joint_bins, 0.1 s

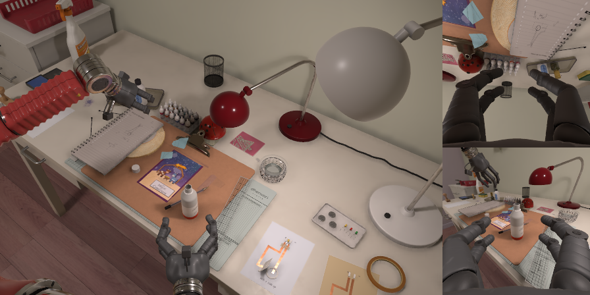R joints -36 11 1 135 54 -16 45, 390 -204 116, 94 31 -12, 31 -95 1, 84, tips 18 -50 146, 18 50 146, -18 50 146, -18 -50 146. L joints 65 12 -52 72 -148 76 123, 735 63 164, 58 -11 -81, 18 98 0, 44, tips 18 30 146, 18 -30 147, -18 -30 146, -18 30 147. Torso joints 416. Camera -9 -373 838, 67 16 -72, 24 -97 2

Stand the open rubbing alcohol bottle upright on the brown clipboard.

done
